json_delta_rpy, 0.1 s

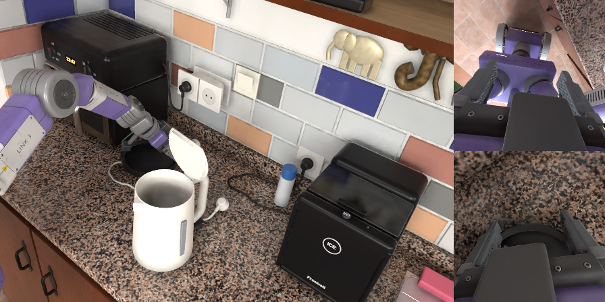R 570 -564 28, 24 -60 -76, -93 -38 0, 92. L 296 -23 382, 0 0 -100, 0 -100 0, 94. Camera -418 -503 756, 79 -18 -58, -14 -98 12

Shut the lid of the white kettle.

{"right": {"position": {"x": -3.4, "y": 7.3, "z": 0.0}}}
